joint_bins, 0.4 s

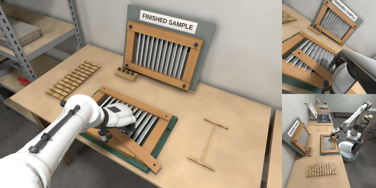R joints -56 2 120 -52 42 59, 411 406 78, -1 0 -100, 96 27 -1, 34, tips 22 28 162, 22 106 167, 9 62 106, -14 57 94, -30 56 84. Torso joints 403. Base. Camera 244 -6 736, 40 58 -71, 82 -57 0

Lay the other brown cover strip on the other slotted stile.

134 131 127 126 130 134 57 128 129 125 129 125 124 128 128 128 128 128 128 128 128 128 128 128 128 128
